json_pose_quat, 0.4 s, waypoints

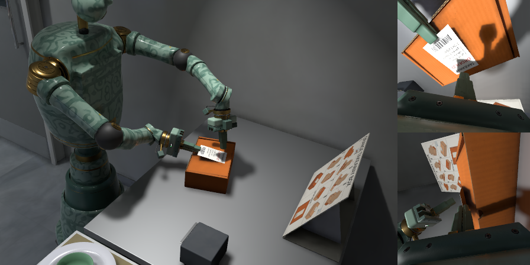R 544 19 102, 97 20 -16, -16 -4 -99, 0. L 642 48 132, 21 -22 -95, 59 80 -5, 0. Base. Camera 980 -1149 980, -29 79 -54, 92 38 6
{"right": {"position": [0.544, 0.019, 0.102], "rotation": [0.498, -0.593, 0.479, -0.413], "gripper": 0.000}, "left": {"position": [0.642, 0.048, 0.132], "rotation": [0.138, 0.304, 0.940, -0.073], "gripper": 0.000}, "base": [0.000, 0.000, 0.000]}

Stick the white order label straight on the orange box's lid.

{"right": {"position": [0.541, 0.017, 0.091], "rotation": [0.498, -0.593, 0.480, -0.413]}, "left": {"position": [0.645, 0.034, 0.101], "rotation": [0.140, 0.297, 0.942, -0.069]}}
